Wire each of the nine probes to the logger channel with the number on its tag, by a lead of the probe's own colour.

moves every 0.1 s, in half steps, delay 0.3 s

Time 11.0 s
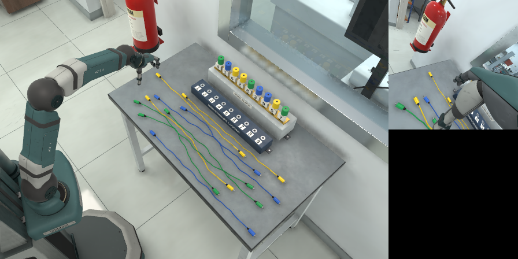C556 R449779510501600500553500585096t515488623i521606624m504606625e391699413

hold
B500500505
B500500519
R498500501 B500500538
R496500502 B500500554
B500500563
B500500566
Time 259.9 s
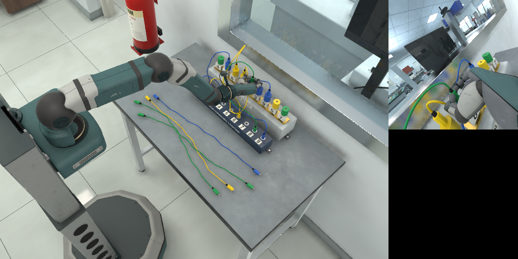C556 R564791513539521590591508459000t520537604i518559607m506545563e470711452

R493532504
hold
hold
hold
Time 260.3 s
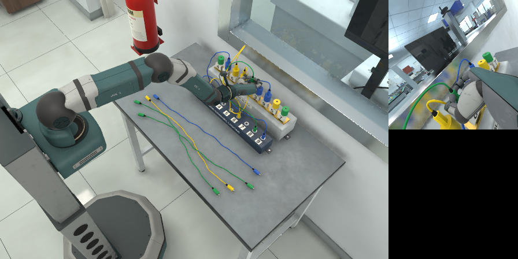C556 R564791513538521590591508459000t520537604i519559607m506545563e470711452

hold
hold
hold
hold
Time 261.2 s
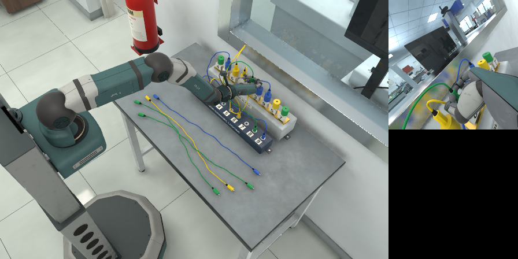C556 R564791513538522590591509459000t519537604i518559608m506545563e470711452

R501482502
R501480502t504520488i505477484
R498490496
R500498487500502500500t503517490i504480487m500501499
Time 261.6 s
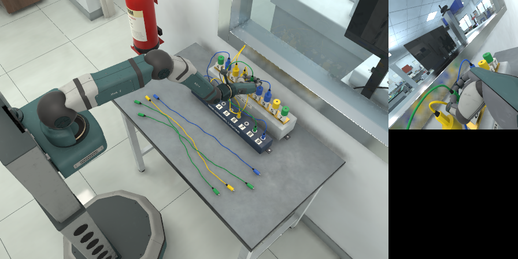C556 R564790513538523590591510459000t517538604i518559608m506545563e470708452

R501500479t503515492i504482489
R501500484500502500500t502512495i503486492m500500502
Rt501505499i501493496m500498507
Rt500500501i500498499m500500508
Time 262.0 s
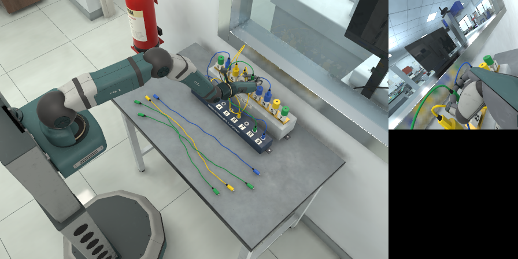C556 R564787512539522589590510458000t517537604i519559608m506545562e470706451

Rt500500501i500499499m500499509
hold
Ri501497498
Rm500500502
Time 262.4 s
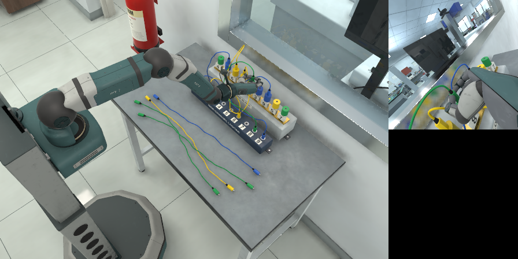C556 R564787511539522589590510458002t517535606i518560609m506544569e470705451

R500500500501500502500t501504498i501495498m500501500
R500502500504502505500t501507496i501493496m500500497
R500504504507502505500t501510495i501490495
R499506516504500503500m500500497
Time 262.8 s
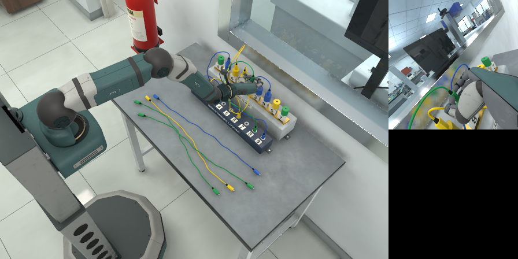C556 R564787511539522589590510458002t517534607i518560608m506543574e470705451

R498504519500498500500i502491495m500500497
Rm500500497
Rm500500497
R500500500
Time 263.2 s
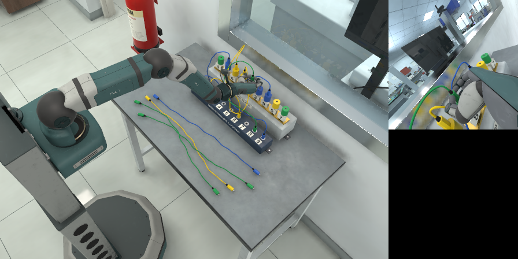C556 R564788513539521590590513458001t517535606i518559608m506544570e470706451

Rt501508496i501492496m500500497
R501500502501500502500m500500497
R502500499
R502502499499500503500m500501498
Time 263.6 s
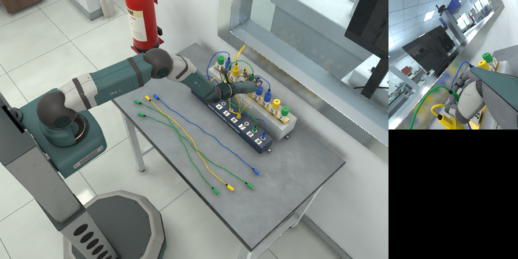C556 R564788513538521590590513459001t517535606i519559608m506544567e470706452

R500506500
R500508500
R500510500
R500510500
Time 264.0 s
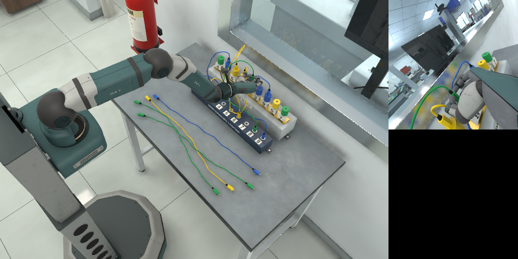C556 R564788513538521590590514458001t517535606i518559608m506544564e470706452

hold
Rt500507497i501493497
Rt501509496i502491496
Rt502516491i503485491m500500501
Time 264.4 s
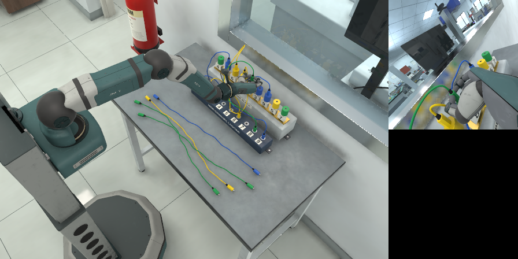C556 R564789513538521590590514458001t518535606i518559608m506545563e470707452

Rt503523485i505479485
R498512501m500501500
R498516501m500500499
R496522500t502521487
R494526501m500500499
R494530501
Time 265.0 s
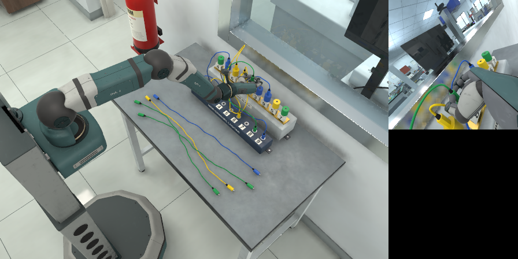C556 R564789513538521590590514458000t518537605i519559608m506545564e470708452

R494534501
hold
R494526501
hold
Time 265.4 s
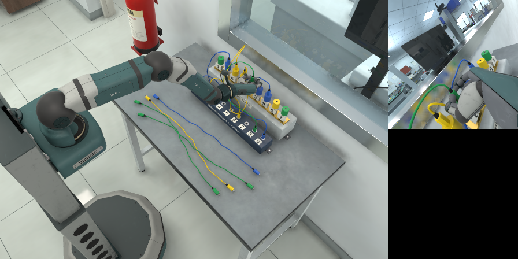C556 R564791513538521590590513458000t518537605i518559608m506545563e470710452

hold
R497510499
R499498498
R500496500t502514492i503485490m500499503
Rt501502499i501497497m500498507
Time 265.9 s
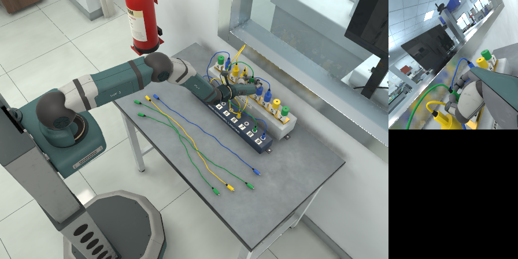C556 R564791513538521590590513459000t518537605i519559608m506545563e470711452

R500498500t500493502i499506500m500499507
Rt500491502i499507500m500500506
Rt500491502i498507500m500500506
Rt500493501i499504500
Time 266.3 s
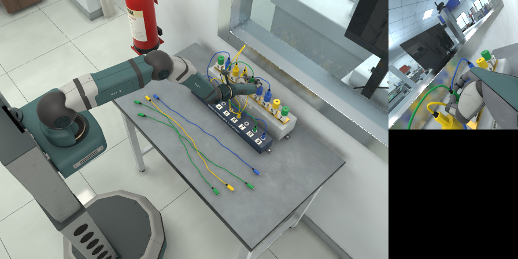C556 R564791513538522590590514458000t517536605i519559608m506544566e470709452

Ri500501500m500500502
R498498496i500499500m500501501
R491488478500502500500m500501501
R482472458500504500500t501500500
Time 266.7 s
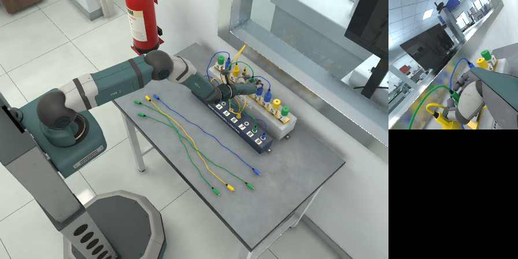C556 R564790513538522590590514458012t517528607i517566608m506543573e470709452

R477442449500506500500t500502499
R480422450497504499500
R484426450485502496500t500502500
R490446447472500493500
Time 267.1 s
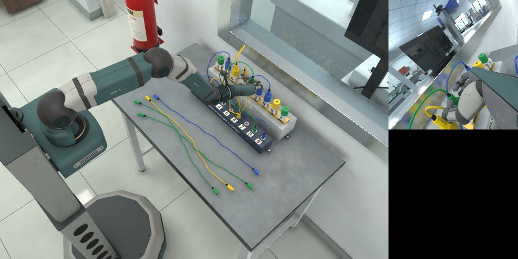C556 R562788509540522589589514457015t517525607i517566608m506544574e470703450

R494468452466496490500t500501500
R499484456464496491500
R501496462463494492500
R501500462463494492500
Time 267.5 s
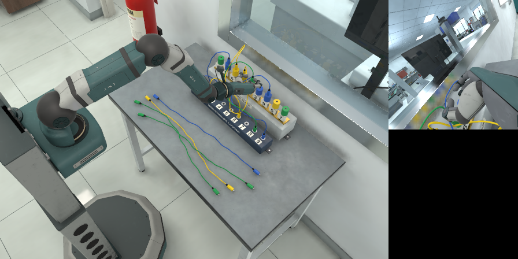C556 R559775499542527587588510454013t517527606i517566608m506544574e468685445

R502502463465494492500
R502504463465492492500
R503506465463492493500
R503506465463492493500
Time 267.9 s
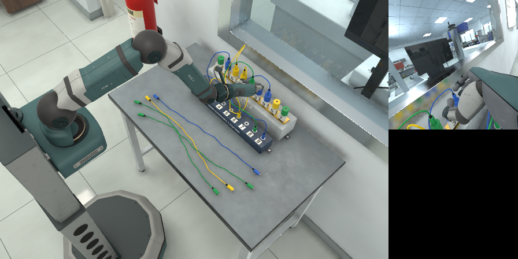C556 R559773488542548577590489458012t517528606i517566608m506544574e467679440

R503506465463490493500
R503506465464490495500
R503508465464490495500
R503508465464490495500
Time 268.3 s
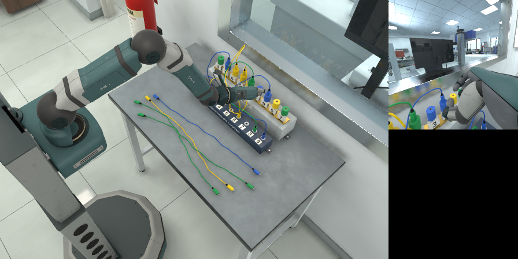C556 R559774480541565564591475468012t517528606i517566608m506544574e467676437

R503506465464488495500
R503506465464488495500
R502506463465488497500
R503508465465488497500
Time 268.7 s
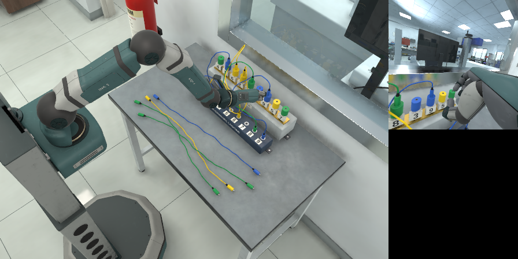C556 R560777472539578548592465483012t517528606i517566608m506544574e467674434

R503510465465486497500
R502510463465486497500
R502510463465486497500
R504512462466486499500
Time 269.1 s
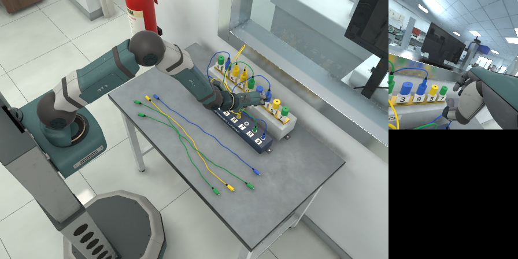C556 R560778464538587530592460501012t517528606i517566608m506544574e467672431

R504516462464486500500
R503518461466484499500
R503520461466484499500
R503520461466484499500
